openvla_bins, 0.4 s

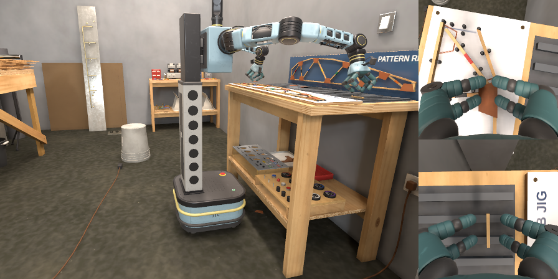R 658 -201 1114, 8 99 -6, -97 6 -22, 33, tips 19 -24 110, 19 25 110, -19 25 110, -19 -25 109. L 318 -425 1866, -17 77 62, 92 -10 38, 7, tips 19 12 106, 19 -11 105, -19 -18 109, -19 18 109. Base. Camera 998, 0 -96 -28

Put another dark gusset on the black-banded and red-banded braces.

128 137 130 130 128 127 27 128 133 127 128 123 128 128 123 128 128 133 127 127 135 132 126 127 126 16 128 128 128 128 128 128 128 128 128 128 128 128 128 128 128
